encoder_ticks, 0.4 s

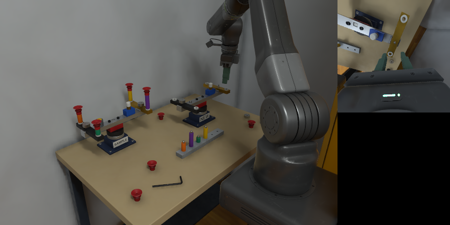R joints 33 46 72 2 61 120, 506 -366 963, 3 1 -100, 43 -90 0, 39. Torso joints 487. Base. Camera -165 622 1380, 65 -62 -44, -70 -72 -2
2429,2570,2870,2069,2737,3416,39,487,0,0,2048

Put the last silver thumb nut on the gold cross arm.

2454,2547,2897,2070,2743,3188,39,488,0,0,2048
